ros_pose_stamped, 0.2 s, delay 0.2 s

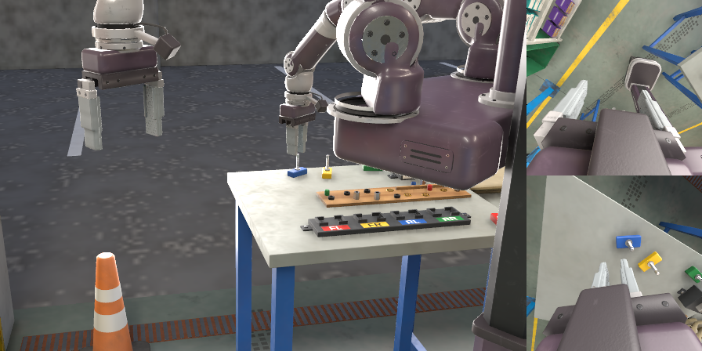R 593 -284 88, 1 0 -100, 5 -100 0, 24. L 323 433 320, 0 0 -100, 0 -100 0, 94. Base. Camera -419 941 562, 64 -69 -33, -73 -68 1
right_pose: {position: {x: 0.5929, y: -0.2838, z: 0.0878}, orientation: {x: -1.000, y: -0.026, z: -0.004, w: 0.002}}
right_gripper: {position: 0.0241}
left_pose: {position: {x: 0.3232, y: 0.4330, z: 0.3199}, orientation: {x: 1.000, y: 0.000, z: -0.001, w: 0.000}}
left_gripper: {position: 0.0940}
base: {forward: 0.0000, left: 0.0000, turn_left: 0.000}

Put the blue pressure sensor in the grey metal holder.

right_pose: {position: {x: 0.6131, y: -0.3084, z: 0.0928}, orientation: {x: -1.000, y: 0.015, z: -0.003, w: 0.002}}
left_pose: {position: {x: 0.3235, y: 0.4325, z: 0.3200}, orientation: {x: 1.000, y: 0.000, z: 0.000, w: 0.000}}
